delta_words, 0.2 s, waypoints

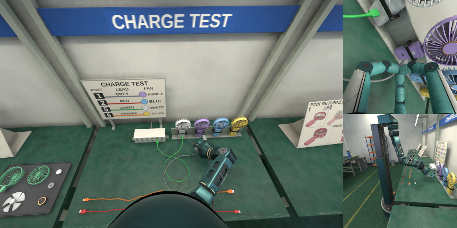R 188 739 448, -2 53 85, 84 -45 30, 0, tips 0 -10 137, 5 3 135, -9 5 137. Base. Head -3 48. Camera 795, 0 74 67, 100 0 0

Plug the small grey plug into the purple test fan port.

R down 5 close 1t500511492i489494491m513492489 B500500500
